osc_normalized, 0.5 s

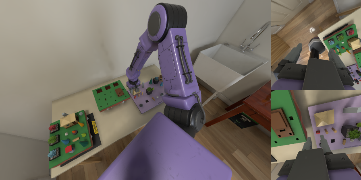R 420 -355 115, 0 0 -100, -28 -96 0, 32. L 399 389 342, 0 0 -100, 50 -87 0, 94. Base. Head -45 53. Camera 101 -53 718, 42 -43 -80, -71 -70 0

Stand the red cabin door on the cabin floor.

[-0.033, -0.017, -0.158, 0.000, 0.000, 0.000, 0.32, 0.000, 0.000, 0.000, 0.000, 0.000, 0.000, -1.00, 0.000, 0.000, 0.000, 0.000, 0.000]
